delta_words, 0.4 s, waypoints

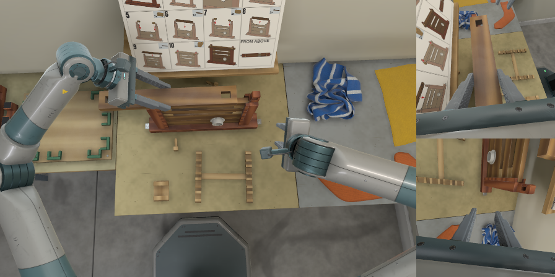R 216 799 198, 0 91 41, 5 -41 91, 44. L -124 752 298, 64 77 -1, 4 -4 -100, 56. Base. Camera 1110, 0 97 23, 100 0 0

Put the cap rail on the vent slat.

R right 1 tipaway 0 L right 98 down 8 away 21 tipaway 3 close 10 B500500500
